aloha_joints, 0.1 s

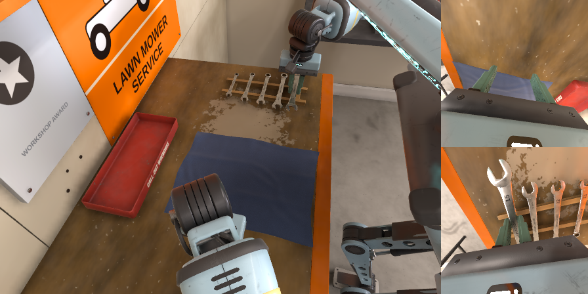R joints 145 70 -103 123 -80 92 -38, 427 -333 903, 1 0 -100, 100 0 1, 15. L joints 132 48 -85 102 105 -92 -34, 519 216 945, 0 -18 -98, 100 1 0, 72. Torso joints 315. Base. Camera 420 443 1518, 21 -61 -76, -96 -27 -5
[2.312, 0.845, -1.484, 1.773, 1.825, -1.604, -0.601, 0.65, 2.532, 1.226, -1.805, 2.140, -1.404, 1.605, -0.665, 0.14, 0.315, 0.000, 0.000, 0.000]

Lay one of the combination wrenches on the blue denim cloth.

[2.313, 0.846, -1.483, 1.774, 1.826, -1.605, -0.601, 0.65, 2.533, 1.046, -1.817, 2.104, -1.371, 1.546, -0.535, 0.00, 0.314, 0.000, 0.000, 0.000]
